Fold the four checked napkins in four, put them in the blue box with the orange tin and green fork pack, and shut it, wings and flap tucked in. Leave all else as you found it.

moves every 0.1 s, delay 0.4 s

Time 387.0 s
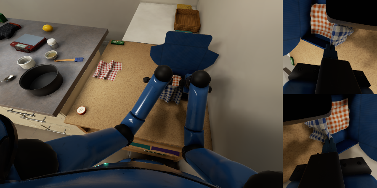C556 R564646367502588548518452586002e559643275 L536646372518588544483547414002e482634292 E507556

R503506517499500500500 L503506517
R503507517499500500500 L503507516499500500500
R503509516499500500500 L503508516
R503509516 L503509517
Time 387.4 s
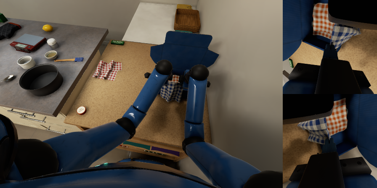C556 R565649375501589545518455588002e560640281 L538649380517589541483544412002e484630298 E507556

R503510516 L503511516499500500500
R503511516499500500500 L503512515
R503512515 L503511515
R503512515501501500500 L503512515501500500500
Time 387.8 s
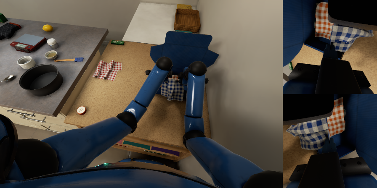C556 R566653382501590544518457588002e560637286 L539652388517590540483543411002e485626303 E507556

R503513514502501500500 L502512515502500500500
R503513514502500500500 L502513514502500500500
R503512514502500500500 L503513514502500500500
R502512514502500500500 L503513514502500500500
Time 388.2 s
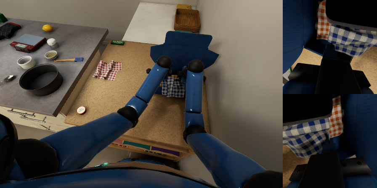C556 R568658389501590543518457589002e561635290 L541658394517590539483542411002e487622307 E507556

R502512515503500499500 L503512514503500499500
R503511516505500499500 L503510516505500499500
R503510516506500499500 L503510516505500499500
R503509516505500499500 L503509516505500499500
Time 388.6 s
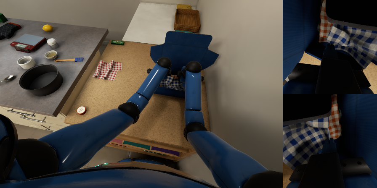C556 R569664396501589546518455587002e561633292 L542664401517589542482544412002e488619310 E507556

R503507516505500500500 L503508516505500499500
R503506514505500500500 L503505514505500500500
R502503510 L501503510504500500500
R501501507502500500500 L501501506
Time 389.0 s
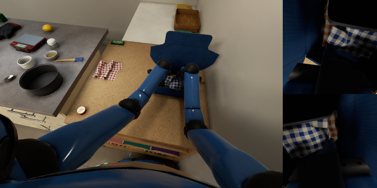C556 R570669403503585552517449584002e562632294 L543669408518586548483551415002e489615313 E507556

L500501503
L500499501501500500500
L500499500
hold
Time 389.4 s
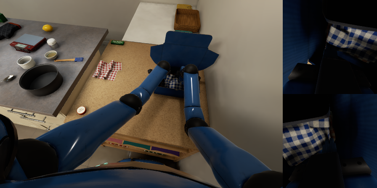C556 R571671408502583556517445581002e562630296 L544671413518583552483555418002e490611316 E507556

R500500500500500500514 L500500500500500500514
hold
hold
hold
hold
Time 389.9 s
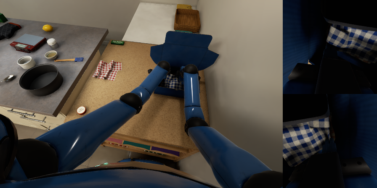C556 R571671408502583556517444581002e562630296 L544671414518583553483556419002e490611316 E507556

hold
hold
hold
hold
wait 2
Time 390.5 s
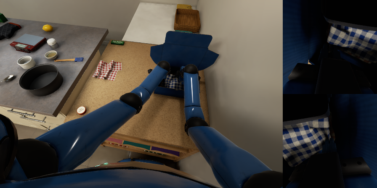C556 R571671408502583556517444581002e562630296 L544671414518583553483556419016e490611316 E507556

hold
R501499502501500499500 L500498502
R501497505 L501496505
R501493506 L501492507501500499500
R501489505 L501489506
R501485503499500499500 L500485503499500500500
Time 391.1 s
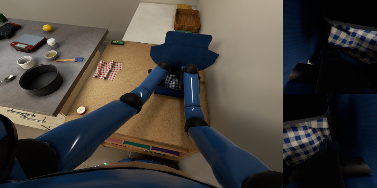C556 R572671409503583556517444581016e562630296 L544671414518583553483556419016e491610316 E507556

R500481500497500500500 L500481500497500500500
R499480497496500501500 L499480497496500501500
R499480495495501500500 L499480495495500501500
R498481492495500500500 L499482492495500500500
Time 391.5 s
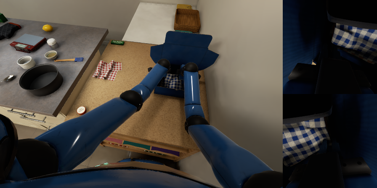C556 R572668411503582557517444581016e562628299 L545667416519582553484556419016e491607318 E507556

R498482490495500501500 L498482490495500500500
R498483488495500501500 L497483488495500501500
R498484487496500500500 L498484487495500501500
R497486487496500500500 L498486486496500501500
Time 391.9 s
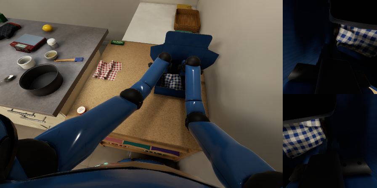C556 R572659409503586551517449584016e562626302 L544659415518586548483551415016e491607319 E507556

R497487487497500501500 L497487487497500501500
R497488486498500501500 L497489486498500500500
R497489484498500500500 L497489484498500500500
R497490483498500500500 L497489483498500500500
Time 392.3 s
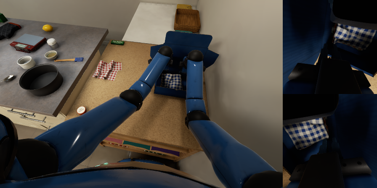C556 R571652404503589546517455587016e562625302 L543651409518589542483544412016e491609317 E507556

R497491482498500500500 L497491482498500500500
R497493483498500500500 L497493483
R497494485498500500500 L497494485498500501500
R497496488 L498496489
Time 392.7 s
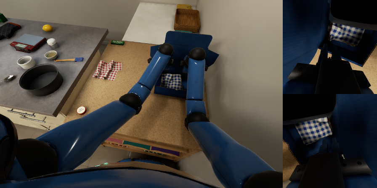C556 R569646397502590543518458589016e562627300 L542646403517590539483542411016e490613314 E507556

R498498492499500500500 L499498493
L499499496
hold
hold
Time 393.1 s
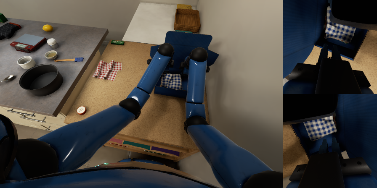C556 R568643390502591541518460590016e561630297 L541643396517591537483539410016e489617312 E507556

R500499500
Re501502503 L500499500e501503502
R500498499e501506504 Le501506503
Re501508506 Le502508503
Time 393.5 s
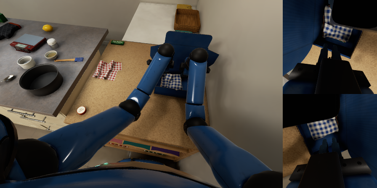C556 R568643389502592540518460590016e561630297 L540643394517592536482539410016e489617311 E507556

Re501509507 Le502509504
R500500500e501510508 Le502510504
Re501510508 Le503510504
Re501509507 Le502509504
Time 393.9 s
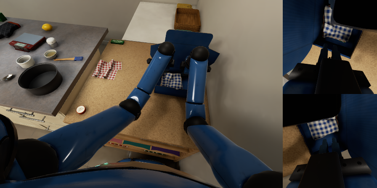C556 R568639389502592540518460590016e561629298 L540639394517592536483539410016e489616312 E507556

R500500500e501508506 Le502508503
Re501505504 L500500500
hold
hold
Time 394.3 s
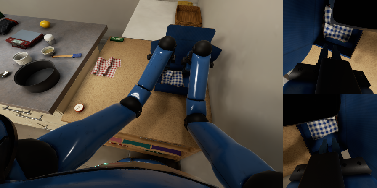C556 R568632389502592540518460590016e562626301 L540632394517592536483539410016e490613313 E507556

L500500499
hold
hold
L495500500499500500500
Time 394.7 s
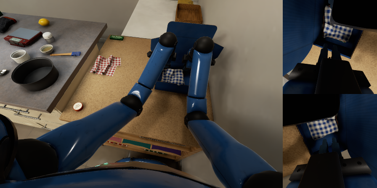C556 R568630389502592540518460590016e562625302 L540630395517592536483539410016e491612314 E507556

L488501501499499501505
L478502501498498502500
L471502501497498503511
L464504503497497504500
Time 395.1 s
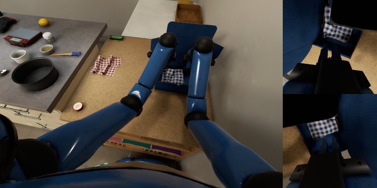C556 R568630389502592540518460590016e562625302 L539630394517592536482538409016e490613314 E507556

L460505504496496504505
L458505504495496504500
L459505504496496504500
L460507504496497503500
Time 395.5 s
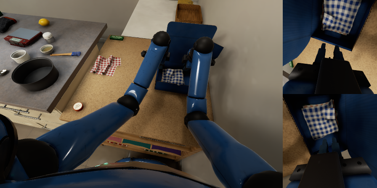C556 R568630389502592540518460590016e562625302 L527631395511594533484535407027e486615315 E507556

L460508504495499503500
L460508506495500502500
L461508507495500501500
L462509508495500501500
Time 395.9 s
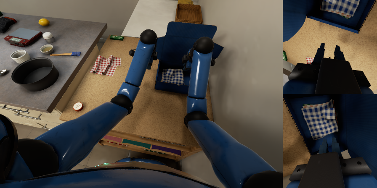C556 R568630389502592540518460590016e562625302 L509634397505596527488527405032e478616318 E507556

L462510509495500501500
L462511510495500501500
L462512510495499501500
L463512510495499501500
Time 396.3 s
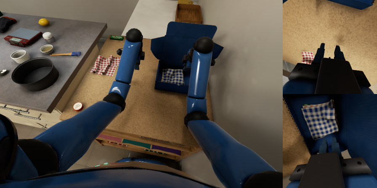C556 R568630389502592540518460590016e562625302 L491638400503598519487520403032e470616321 E507556

L463512510495500500500
L464513509495500500500
L464514509496500501500
L465516509497500501500
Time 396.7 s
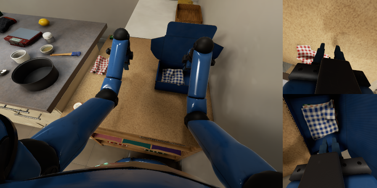C556 R568630389502592540518460590016e562625302 L475643405501599511488511401032e462614325 E507556

L466518508497500501500
L469517507497500501500
L474515507498500500500
L482511505499500500500
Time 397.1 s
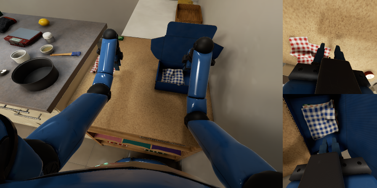C556 R568630389502592540518460590016e562625302 L459650409501600504487504401032e454609329 E507556

L488507502499500501500
L494503501
hold
hold
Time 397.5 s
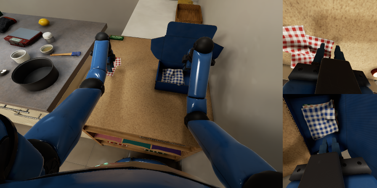C556 R568630389502592540518460590016e562625302 L447657412501600500487500401032e448604332 E507556

hold
L500502500
L501504500
L501506501500501500500
L501509501
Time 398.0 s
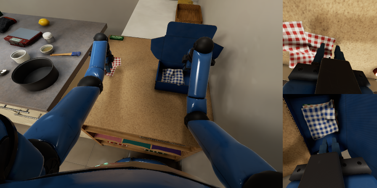C556 R568630389502592540518460590016e562625302 L445658412500600500487500401032e448603333 E507556

L501512501500501500500
L501513501501502500500
L501512501
L501511500500501500500
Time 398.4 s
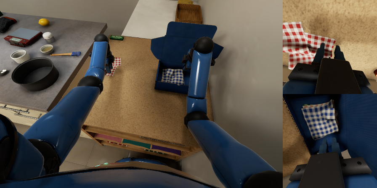C556 R568630389502592540518460590016e562625302 L446660413500600500486500401032e448602333 E507556

L501507501
L501504500
L500502500
L500500500
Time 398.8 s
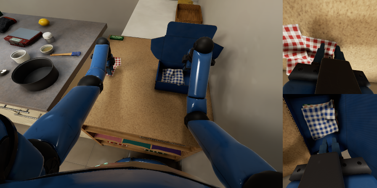C556 R568630389502592540518460590016e562625302 L446666413500600500485500401032e448601333 E507556

hold
hold
L500500500
L500502500
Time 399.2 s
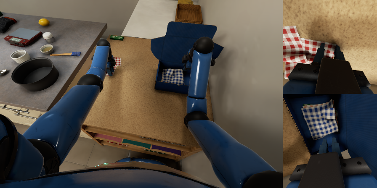C556 R568630389502592540518460590016e562625302 L446668413500600500484500401032e448601334 E507556

L500503500
L500502500
hold
hold
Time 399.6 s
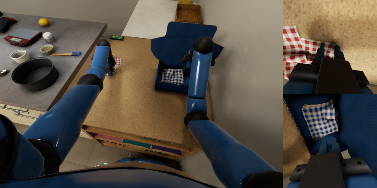C556 R568630389502592540518460590016e562625302 L446668413500600500484500401032e448601334 E507556

L500501500
L502501499
L504501498
L508501497
L511501496
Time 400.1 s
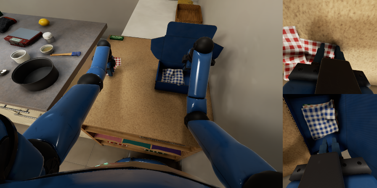C556 R568630389502592540518460590016e562625302 L446669414500600500484500401032e448600334 E507556

L514501495
L515501494
L516501494
L516502493
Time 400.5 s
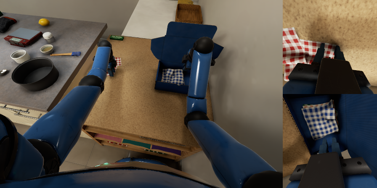C556 R568630389502592540518460590016e562625302 L449669413500600500484500401032e450603333 E507556

L516502494
L516502493
L517502493
L516502494
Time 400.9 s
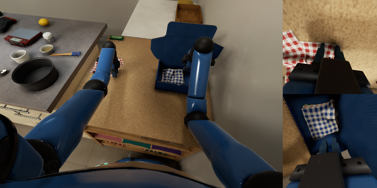C556 R568630389502592540518460590016e562625302 L456669410500600501484500401032e453607330 E507556

L516502494
L517502494
L517502494
L516502493
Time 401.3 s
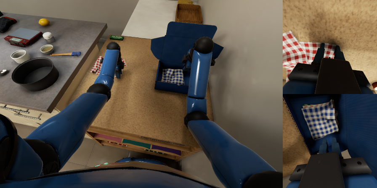C556 R568630389502592540518460590016e562625302 L463669408500600500484500401032e456610328 E507556

L516502493
L516502494
L517502494
L517502494
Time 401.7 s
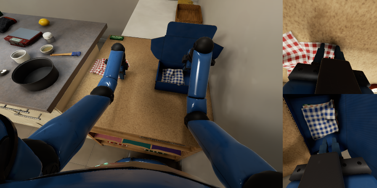C556 R568630389502592540518460590016e562625302 L470669405500600500484500401032e460613326 E507556

L516502494
L516502493
L516502493
L517501494
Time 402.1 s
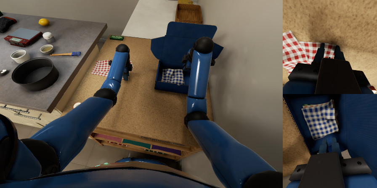C556 R568630389502592540518460590016e562625302 L477669403500600500484500401032e463614324 E507556

L517501494
L516502494
L516502494
L516501493
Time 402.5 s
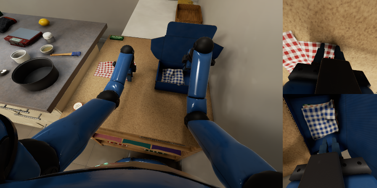C556 R568630389502592540518460590016e562625302 L484669400500600500484500401032e466615323 E507556

L516501494
L516502494
L516502494
L516502494
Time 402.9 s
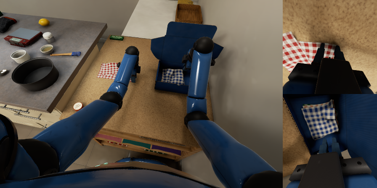C556 R568630389502592540518460590016e562625302 L491669398500600500484500401032e469616321 E507556

L515502495
L513502495
L509501496
L506501498500500499500
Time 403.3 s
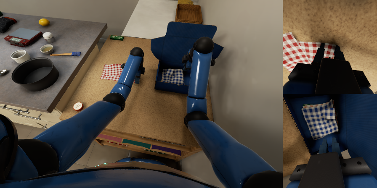C556 R568630389502592540518460590016e562625302 L497669396500600500484500401032e472617320 E507556

L503502499
hold
hold
R497501499498500500503 L500496499
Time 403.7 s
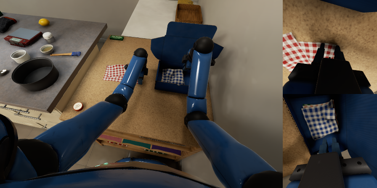C556 R568630389502592540518460590016e562625302 L501669394500600500484500401032e474617319 E507556

R492501498497500499506 L498490499499501500503
R484502499496500498500 L494486501
R476503500496500498506 L490485502
R470503501496500499500 L483488503500501500500
R465504503495500500504 L478490505
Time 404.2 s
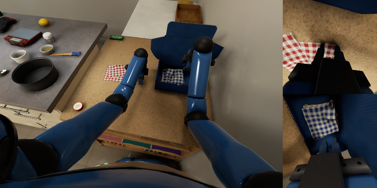C556 R567631389502592538518462591016e561625303 L501668394500600500484500401032e474617319 E507556

R462504504495500501500 L473492507500501500500
R460505503496500501504 L469493509
R460505503496500501500 L465494509500501500500
R461506503496500501504 L464495508500501500503
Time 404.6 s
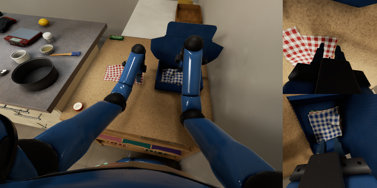C556 R556632389504595532517467593030e554622305 L496662395500600500482500402035e471617320 E507556

R462506503496500501500 L463496507500501500500
R463507503496500501500 L463497507
R465507503496500501500 L463499506500501501500
R466509503496500501500 L462500505
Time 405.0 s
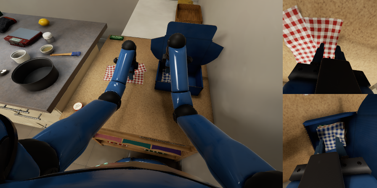C556 R538635391503597525518474595038e545618308 L481659399500600500481500402035e464616322 E507556

R466510503496500501500 L458501505
R465512503496500501500 L456501506
R468515503495500500500 L458501505
R472517503495500500500 L462501504
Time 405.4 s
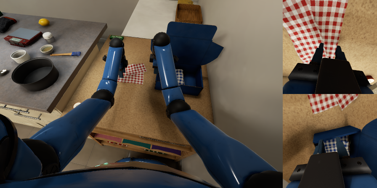C556 R522638392502598519518481597038e538613311 L465658402500600500479500402038e456615324 E507556

R479519502495500501500 L471503503
R486522502495500502500 L480503503
R492525501495500502500 L488503501
R495526501495500501500 L493503500
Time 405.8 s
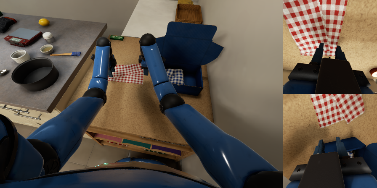C556 R507644394502599511518488598038e531605314 L446659404500600500480500402038e447614326 E507556

R498522501496500500500 L497504500
R499514500
R500507500499500501500 L499500500
hold
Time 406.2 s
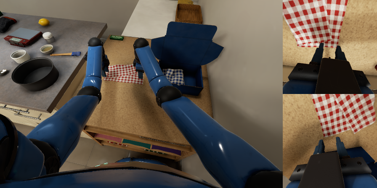C556 R501655394500600503518497598038e528596318 L438660405500600500480500402038e444613326 E507556

hold
hold
R500499500
Re500511498 L500499500e500505501
